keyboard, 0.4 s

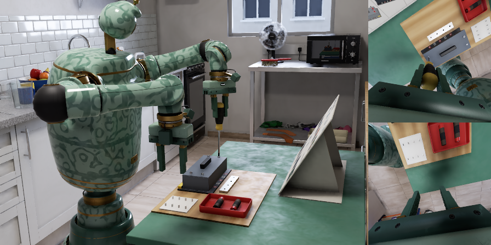R -44 393 1094, 1 100 1, 92 0 -38, 50. L 119 339 1498, 1 100 -9, -91 -3 -42, 29. Base. Camera 568, -1 24 97, 100 3 0

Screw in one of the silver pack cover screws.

L> a3 r1 s1 k1 e32 x10
